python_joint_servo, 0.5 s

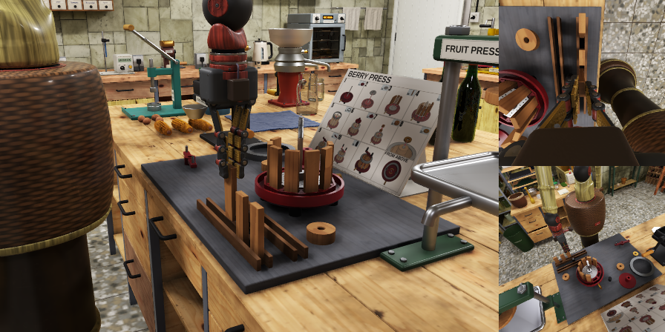R joints 54 18 40 102 1 20 41, 308 -378 978, 0 0 -100, -100 9 0, 11. Torso joints 404. Base. Camera -98 -1048 1234, 53 79 -31, 83 -56 0
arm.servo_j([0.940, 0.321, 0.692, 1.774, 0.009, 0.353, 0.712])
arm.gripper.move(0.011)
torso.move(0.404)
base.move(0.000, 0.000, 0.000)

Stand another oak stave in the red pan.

arm.servo_j([0.850, 0.179, 0.570, 1.797, 0.002, 0.597, 0.793])
arm.gripper.move(0.000)
